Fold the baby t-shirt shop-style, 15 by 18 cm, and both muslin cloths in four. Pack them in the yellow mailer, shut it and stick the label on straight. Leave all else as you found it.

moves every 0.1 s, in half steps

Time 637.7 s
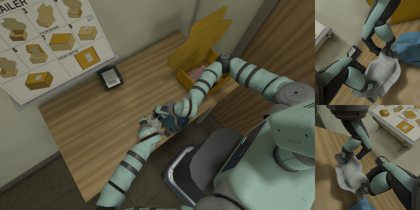C566 R508698320486599490412493548002t514534603i517549604m503548604e584651369 L492699307500600500539500408004t516477605i518459605m506461606e468643220

R503500499
hold
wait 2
L502496501
R502496501 L501496503
R499496504 L501496503 B498501500
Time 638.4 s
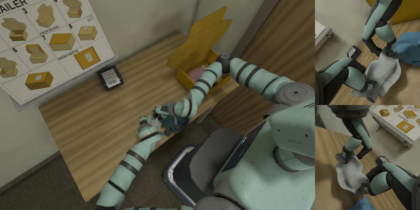C566 R508698320486599490412493548002t514534603i517549604m503548604e584651369 L492699308500600500539500408004t516477605i518459605m506461606e468643220

R498498506 L501498506 B497502500
R501496506 L501496506 B496503499
R500496507 L499496509 B495503499
R498498510 L496496512 B494504499
R497498515e504488508 L497496515 B493505499
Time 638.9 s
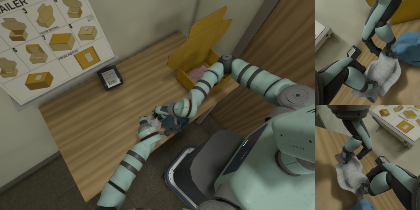C566 R508698320486599490412493548002t514534603i517549604m503548604e586651367 L492699308500600500539500408004t516477605i518459605m506461606e468643220

R497498518 L497498515502498501500 B492505499
R496496519500498500500 L497498518 B491506499
R495496521 L496496519 B490506498
R495496521 L495496521 B489507498
R494496523 L494496523 B488507498
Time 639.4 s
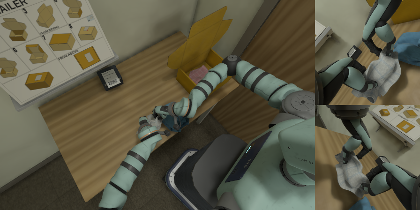C566 R508699320487599490412493547002t514534603i517549604m503548604e590648363 L492699308500600500539500408004t516477605i518459605m506461606e470644219

R493496524 L494496523 B488508498
R495498525 L496496524500498500500 B488508498
R495498525 L495496525 B487508498
R493496527500498500500 L493498527 B487509498
R492496529 L493496527 B487509498
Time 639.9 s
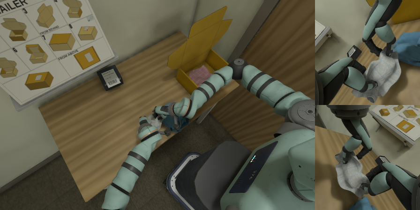C566 R508699320487599490412493548002t514534603i517549604m503548604e595647357 L492699308500600500539500408004t516477605i518459605m506461606e473645218

R491496528 L493496527 B486509498
R492498529 L493496527 B486509498
R495498528 L493496527502498501500 B486509497
R493498527500498500500 L493498527 B486509497
R493496527 L493496527 B486509498
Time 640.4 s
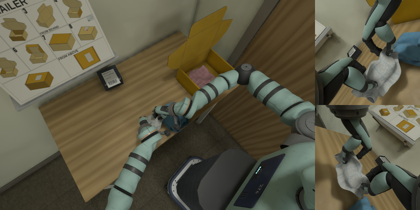C566 R508699320487599490412493548002t514534603i517549604m503548604e600645349 L492699308500600500539500408004t516477605i518459605m506461606e476645216

R493496527 L493496527 B487508498
R493498527 L493498527 B487508498
R495498525 L495498525500498500500 B487508498
R493496524e499490502 L494496523 B488508498
R494496523e499490502 L494494520 B489507498
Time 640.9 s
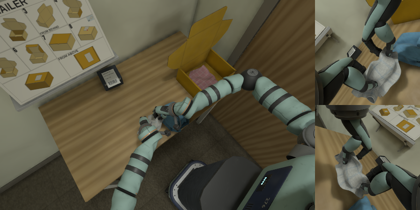C566 R508698320487599490412493548002t514534603i517549604m503548604e603643341 L493699307500600500539500408004t516477605i518459605m506461606e480645215

R495496521502498501500e499494502 L495496521 B489507498
R495498521 L496498519 B490507499
R495496518 L496496517 B491506499
R496496517 L496496517 B492505499
R498498513 L497496515 B493505498
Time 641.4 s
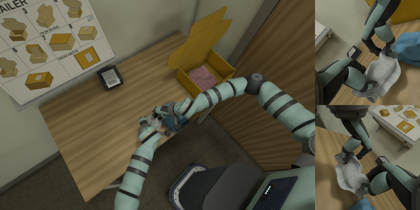C566 R508698320486599490412493547002t514534603i517549604m503548604e605642335 L492699307500600500539500408004t516477605i518459605m506461606e483645214

R499498512 L499496512500498500500 B494504499
R499496509 L499496509 B495503499
R498496506 L498496506 B496503499
R499498504 L499498504 B497502499
R501498503 L501498503 B498501500
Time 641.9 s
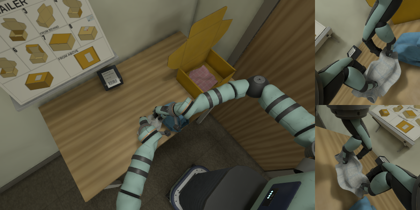C566 R508698320486599490413493548002t514534603i517549604m503548604e606642332 L493699307500600500539500408004t516477605i518459605m506461606e485645214

hold
hold
hold
hold
hold
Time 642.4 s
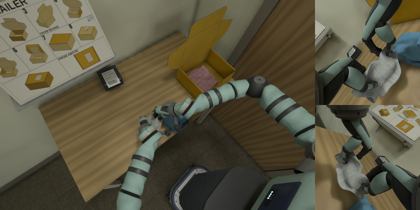C566 R508699320486599490413493548002t514534603i517549604m503548604e606642332 L493699308500600500539500408004t516477605i518459605m506461606e485645214

R492498502 L492498502502498501500
R482500505499498502500 L481498504503496502500
R474502506498496503500 L471502507506494502500
R467504506498496506500 L465506508508492503500
R469508506498496506500 L469508506508490503500
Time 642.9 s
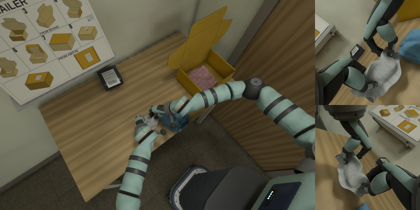C566 R503699321485598489412492546002t514534603i517549604m503548604e602643330 L487700309499600503542503409004t516477605i518459605m506461606e485647213

R479512502497494505500 L477510501508490503500
R487514501 L486512500508492506500
R494514498499496504500 L494514498507494505500
R502518494501498506500 L502518494506496502500
R507524490 L507522490506498502500
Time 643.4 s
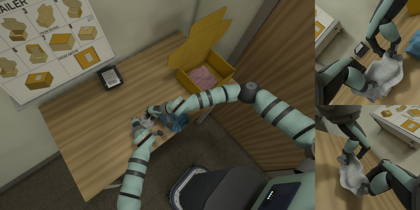C566 R499705322481597486410489543002t514534603i517549604m503548604e600647328 L482705309495599510549511414004t516477605i518459605m506461606e486651212

R510526485502500504500 L510526485503500502500
R513528485 L511528484
R514524483 L511526484502500501500
R513522482 L513522482
R514520480498500499500 L513520482500500500500
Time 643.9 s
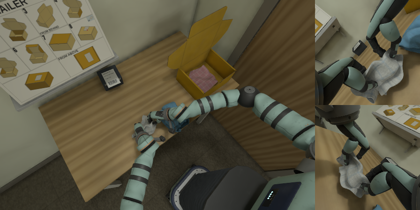C566 R501713318480597487411487543002t514534603i517549604m503548604e602653326 L485712306494599512549513414004t516477605i518459605m506461606e487657208

R514518480 L513518482497500498500
R515518479499500497500 L514516480
R516516477498500496500 L515516479496500499500
R517514475498500496500 L516516480497500498500
R519516477498500496500 L515514481497500498500e501502496
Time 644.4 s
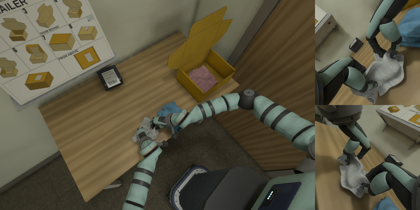C566 R505718312482597485410490543002t514534603i517549604m503548604e604658325 L489718301495599509549510414004t516477605i518459605m506461606e487660205

R516514477496500495500 L514514480495500497500
R516512477497500493500 L515514479492500497500
R517514475497500493500e496502499 L515514479492500497500
R516512477497500493500 L514510480493500495500
R513508482497500493500 L513508482495500497500
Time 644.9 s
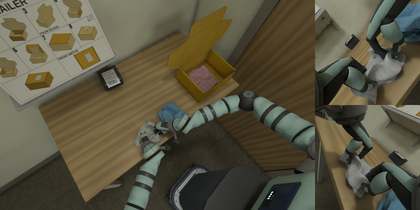C566 R510723306488598483410496543002t514534603i517549604m503548604e605659325 L493722295499600503549503413004t516477605i518459605m506461606e487661203

R510506485 L511506488497500498500
R507502490498500499500 L506504492
R504500498498500499500 L502504497
hold
L501502498
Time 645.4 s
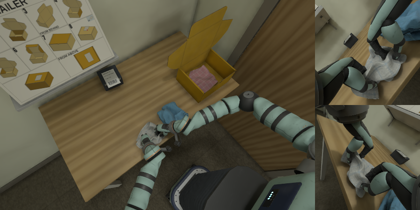C566 R511724304490598482410498543002t514534603i517549604m503547604e605660325 L494723294500600502549502413004t515477605i518459605m506461606e487661203

R501498498
hold
L501500498
R501500498 L501498498
L501498498
L501498498
L501496498
hold
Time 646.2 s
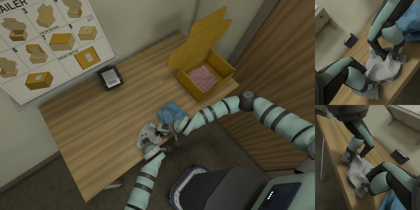C566 R511724304490598482410499543002t514534603i517549604m503547604e605660325 L494723294500600502550502413004t515477605i518459605m506461606e487661202

hold
Li498512495m498506497
R501500498t500502499i500499499m500503500 Lt498489497i499500499m498496500
Rt499485502i501513501m500516501 Lt497509501i500477503m498476502
Rt499474502i501523501m500522501 Lt498524500i500464501m500461500
Rt499472502i500524501 Lt498528499i500466500m500465499
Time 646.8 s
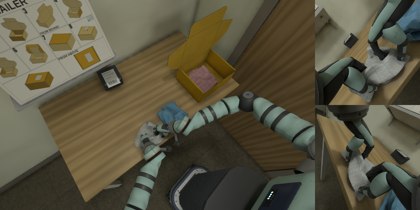C566 R511724304490598482410499543032t513518605i518563606m503562605e605660325 L494723294500600502549502413041t513489606i518435608m503435608e487661202

Rt499481500i500515500m501518500 Li500476497m500480498
Rm501514500 Lt500509498i500489498m500490498
Rt500498500i500501500m501511500 Li500496499
Rm500507499
Rm500503499
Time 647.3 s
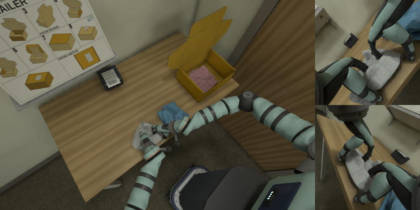C566 R511724304490598482410499543058t512505605i518574605m504578605e605660324 L494723294500600502549502413071t513503604i518419605m503419605e487661202

Rm500501500 L501498498
R501498498m500499500
R501500498m500497501
Rm499496501 L503498499
R501500498m499496501
R501502498m499495501
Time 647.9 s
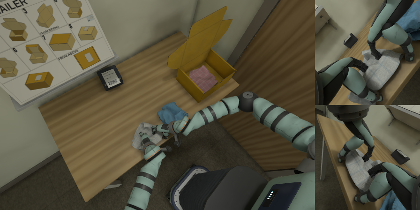C566 R511724304489598482410498543056t513506605i518573606m503577605e605660324 L494723294500600502549502413071t513503604i518419605m503419605e487661203

R502504497m500495500
Rm500495500
Rm500495500 L501498498
R503502499m500495501
R503500499m500495501
L500498500
Rm499495501
Rm499496500 L501498498
hold
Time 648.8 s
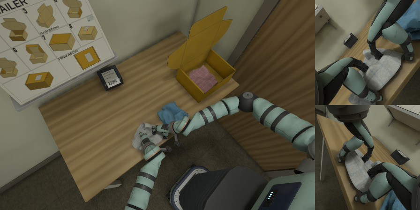C566 R511725304489598482410498543054t513506605i518573606m503571605e605660324 L494723294500600502549502413071t513503604i518419605m503419605e487661203

hold
Rm500498500 L503498499
R503500499
Rm500499501
L501498498
Rm500500501
hold
L500498500
R503500499
Rm499501500
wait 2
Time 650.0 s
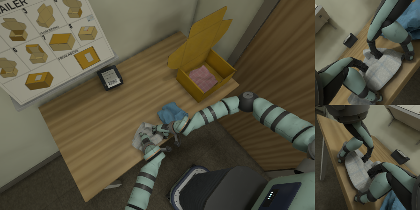C566 R511724304489598482410498543054t513506605i518573606m503572605e605660324 L494724294500600502549502413071t513503604i518419605m503419605e487661203

R503488499t500494500i500506500m499508500 L501488498
R503476499503500499500t500492500i500508500m500511500 L501476498501502503500
R504464498 L501466498
R506456499504500501500m501504500 L501458496502504501500
R507452500512504501500 L498454492506510502500
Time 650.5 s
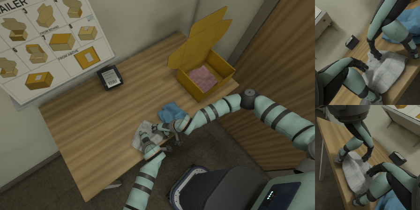C566 R512719304489598483410498543070t512498605i518581606m503582605e606657326 L494719294498600502548503413071t513503604i518419605m503419605e485658201

R507454497517508500500m500499500 L496456488508516503500
R508456496522510500500 L491458482509522504500
R508460496523512499500m500499500 L487460476511522505500
R507468497520512499500 L490468476509518504500
R505476496514508500500e487492498 L494476481506514502500
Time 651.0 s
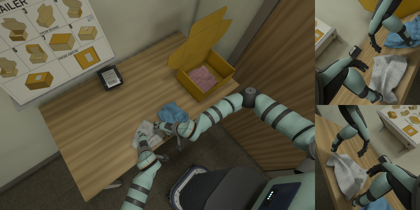C566 R513707305488599504415488551071t512498605i518581606m503581605e604655327 L491707289495599512531513406071t513503604i518419605m503419605e480652191

R504486498507504500500 L497486491503508499500
hold
hold
hold
hold
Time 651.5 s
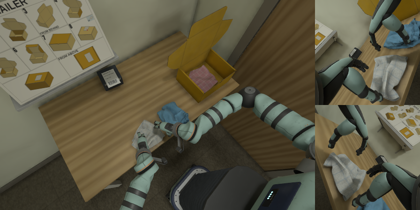C566 R514706305488599507415486552071t513498605i518581606m503581605e603654327 L490706288496599513528514405071t513503604i518419605m503419605e479651189

R491498503503500499500t500504500i500495500m500495500 L494498501501500503500t500492500i500505500m500506500
R476500510504500501500t500510500i500490500m500489500 L488502504502500504500t500487500i500511500m500511500
R464504514508500503500t500510500i500489500m500488500 L482506509505500506500t500486500i500512500m500512500
R457510516509500504500t500509500i500489500m500488500 L478510511507502507500t500487500i500511500m500512500
R460514516509502504500t500509500i500489500m500488500 L479514510506502509500t500488500i500511500m500512500
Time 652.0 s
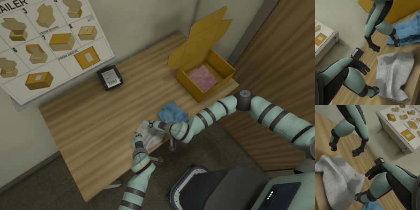C566 R505708308487598513416482551047t513508605i518568606m504568605e598655323 L485708290491598517526518405042t513487604i518432605m503432605e480652190

R465516515509502504500t500509500i500489500m500488500 L482518509506500509500t500489500i500512500m500512500
R472520512512500504500t500509500i500488500m500488500 L485520507507500507500t500490500i500512500m500512500
R478522507511500505500t500510500i500487500m500487500 L489522505506500509500t500491500i500513500m500512500
R486524503509502504500t500511500i500494500m500494500 L494524505506502509500t500491500i500506500m500505500
R493528503508502503500t500512499i500493499m500494499e485510483 L498528503505502506500t500497500i500506500m500505500
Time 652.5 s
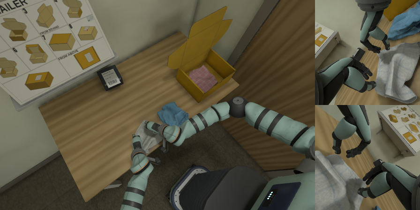C566 R498714311484596521417475550019t513520605i518553606m504552606e592659317 L482714292484596521524525406014t513475604i518448606m503448605e482658190

R497532501505500503500t500505499i500495499 L499532502505500503500t500498500m500503500
R498536499502500504500t500502500i500497500m500498500 L501536503505500503500m500501500e515526506
R501532498503500502500t500501500i500499500 L502534501t500494498i500505498m500502499e513522506
R503524499t501507498i500497499m500498499 L503524499t500499500i500501500m500501500e511518505
R503512499t500502500i500499500m500499500 L501510498502498501500t500495498i500504498m500503499e508510503
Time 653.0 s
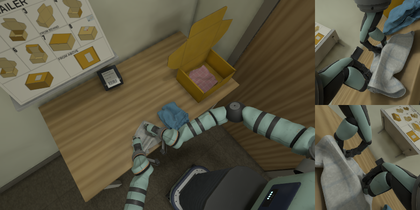C566 R497723311482595525418472549009t513528604i518549605m504549605e590662313 L481723293482595524523528407006t513470603i518453605m503450605e486665190

Rt500504499i500498499m500499499 Lt501491498i499507498m501504499
Rt500507498i500495498m500497499 L503498499t501487495i499510496m501505498
Rt501513495i499491496m500495498
Rt501511496i499493498m500496499 Lt501493497i500505498
Rt500495502i500505502m500503501 L503496499t500507503i501494502m499496502
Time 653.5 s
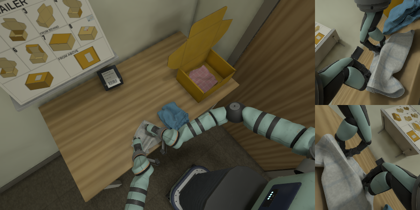C566 R497724311482595525418472549000t513537602i517544604m504544603e590662313 L481724293482595525524529407000t513464602i517457604m504455603e486665190

Rt500493503 Lt500507503
hold
Rm500502501
hold
Rt500498500
hold
R503498499
R503500499t500498501 L503498499
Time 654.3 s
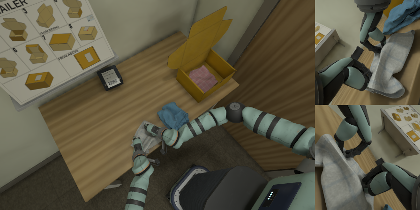C566 R497724311482595525418472549006t513530604i517549605m504549605e590662313 L481724293482595525524529407006t513470604i518451606m503451605e486665190

hold
Rt500498501
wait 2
R504498498t500497500
R507498493 L503498495
R509498487 L506498492
R510498485502500501500t500497501 L507496490502500501500
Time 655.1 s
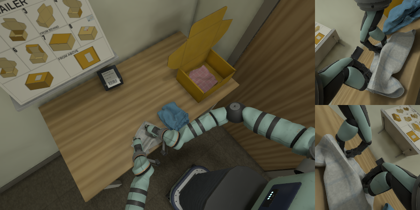C566 R497724310482595525418472549007t513530604i517549605m504549605e591663313 L481724292482595525524529407006t513470604i518451606m503451605e486666189

R513498485 L507496490
R514498483502500501500 L507498490
R514498483 L507498493502500501500
R513498485 L507498493
R513500485502500501500 L507498490t500501501
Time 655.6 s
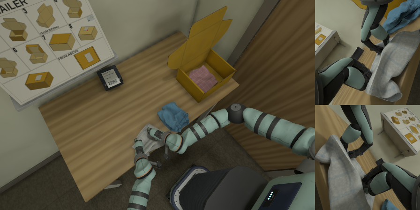C566 R501724305481595526418471549007t512529604i517549605m504549605e593665313 L483724290481595526523530408006t513470604i518451606m503451605e487667187

R513500485 L507498490
R513498482t501497501 L507498490502500501500t501502501
R511498484501500503500 L507498490
R511498484e501504498 L507498490
R513500485e501502498 L507498490t500503500
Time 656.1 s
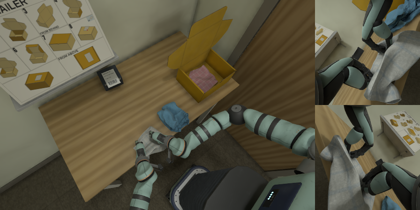C566 R504724301480594527418469548006t512530605i517549605m504549605e595668313 L484724287480594527523531408006t513469605i518451606m503451605e487668184

R513500485t501496501e502506497 L507498490501500503500
R513498485502500501500e502508497 L507498493
R512498486 L506498495
R507500490 L503498495
R503500495 L502498497t500503501
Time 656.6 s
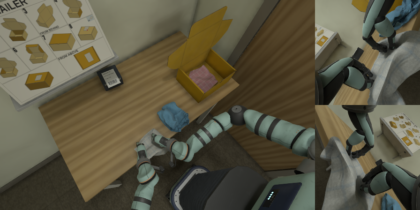C566 R506724298479594527418468548006t513530605i517549605m504549605e596669312 L485724285479594527523531408006t513470604i518451606m503451605e488669182

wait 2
Rt501495501
hold
R502500501
R499500504 L501498503502502501500
R496500509 L499498504
R493500514t501496500 L497500505
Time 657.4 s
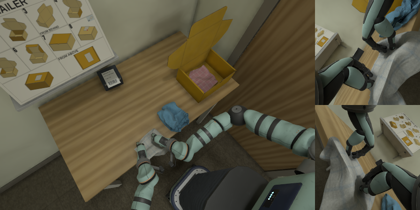C566 R506724298479594527418468548008t513528605i517549605m504549605e596669312 L485724286479594528522532408007t513471605i518451606m503451605e488669182

R491502516500502500500t501497500 L494500508
R491502516 L496500509t500502500
R494502515 L497500508501500498500
R494502513t500499501 L498500506
L499500504t500501500
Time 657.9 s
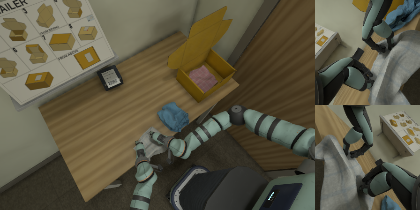C566 R504724301480594527419468549009t514528604i517549605m504549605e594668312 L484724287480594528522532408007t513471604i518451606m503451605e487668184

R499502504
Rt500499500
hold
Rt500499500 Lt501503501i500498500m500498500
L500488500t501509501i500493500m500493500
Rt499499501 L500470500502500501500t501517500i500487500m500487500
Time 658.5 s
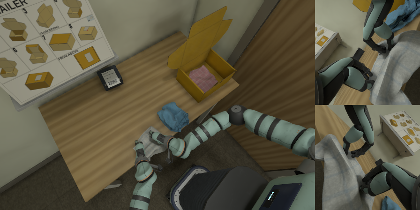C566 R503724302480594527419468549007t513529604i517549605m504549605e594668312 L484723287480594528522532408015t513475605i518448606m503448605e487668184

L502454497503500502500t500521500i500483500m500484500
L501444491504498505500t499518499i500482500m500482500
L506452485509498508500t499516500i499481500m500481500
L512466476516498511500t500512500i499485500m500484500e507514461
L521476463522498513500e519528445
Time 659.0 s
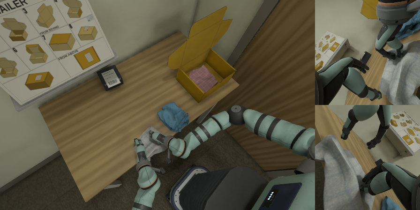C566 R503724302480594527419468549006t513530605i517549605m504549605e594668312 L485711283473589537521543412065t513500605i517421606m503422606e486667177

L529482452526500515500t500504500
L532486447525500517500
L535490446525498517500
L533498452525498517500
L531506458526498515500e564546442
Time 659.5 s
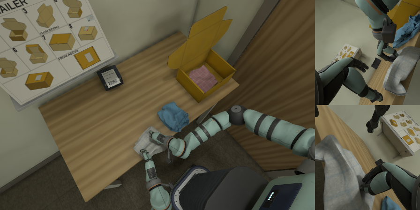C566 R503724302480594527419468549006t513530605i517549605m504549605e594668312 L493709270459573555514564424070t512502605i517420606m503419606e498678158

Rt500497500 L531516463526498515500e573548451
L530526467527498517500e580548458
L529538469526498515500
Rt500497501 L529548472524498514500
L528544478521500515500
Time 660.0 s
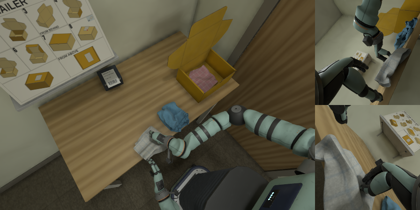C566 R503724302480594527419468549007t513530604i517549605m504549605e594668312 L500718262449552569504581442070t512502605i517419606m503419606e518689149

L522534486516500511500
L515520493510500507500
hold
Rt500497501
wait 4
Rt500496501
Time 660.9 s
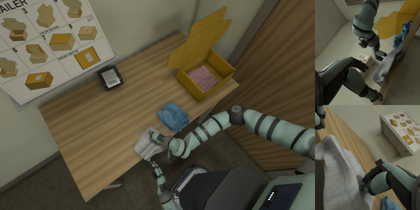C566 R503724302480594527419468549007t513530605i517549605m504549605e594668312 L503721261447545572500585447070t512502605i517420606m503419606e521691150

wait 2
R503502499
R505502496499498497500 L504498498
R507502493 L505498496
R508500489497496498500t500495501 L506498495
R507500486497496498500 L507498493
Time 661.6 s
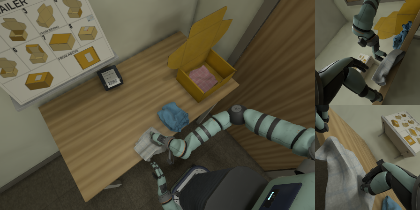C566 R504724300481595526417471547006t512531604i517549605m504549605e595668312 L503722260447545572500585447070t512502605i517420606m503419606e521691149

R506500487498496496500t501494501 L507498493
R508500489498496496500 L507498493
R509500487497496498500e498494503 L506498492
R507500486497496498500t502494501 L506498492
R506500487498498496500 L507498493
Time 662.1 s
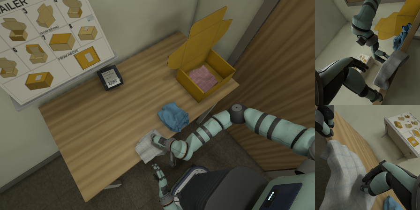C566 R506724296483596523415474545007t512530604i517549605m504549605e595667313 L505722258447545572500585447070t512502605i517420606m503419606e522690148

R507500486498498496500 L507500493
R507500486497496498500 L507500493
R507502486497496498500t502495502 L506498492
R507502486497496498500 L505498493
R505500489497496498500t503495502 L505498496
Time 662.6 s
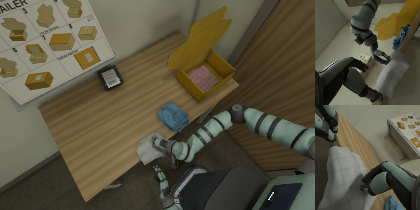C566 R507724293485597520412477543007t512530604i517549605m504549605e595667313 L506722256447545572500585447070t512502605i517420606m503419606e522690146

R505502493 L505498496
R503502495
hold
hold
hold
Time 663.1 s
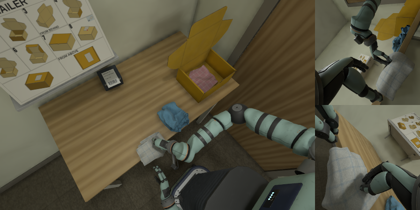C566 R508724292485597520412478542007t512530605i517549605m504549605e595667313 L506722256447545572500585447070t512502605i517420606m503419606e523690146

hold
Rt503494501
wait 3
R499502502498502499500
R497502505 L502498501
R494502508498504499500 L501500503
R492502511497504501500 L499500504
